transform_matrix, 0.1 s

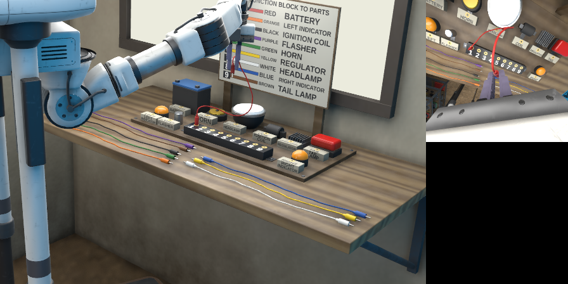R 813 215 243, -3 -5 -100, 83 -55 0, 11. Base. Camera -218 -1372 727, 49 80 -36, 86 -51 5
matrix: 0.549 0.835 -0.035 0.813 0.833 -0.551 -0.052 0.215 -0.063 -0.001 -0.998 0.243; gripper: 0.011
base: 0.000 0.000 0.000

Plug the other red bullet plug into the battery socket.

matrix: 0.641 0.766 0.043 0.810 0.764 -0.642 0.057 0.265 0.071 -0.004 -0.997 0.244; gripper: 0.000
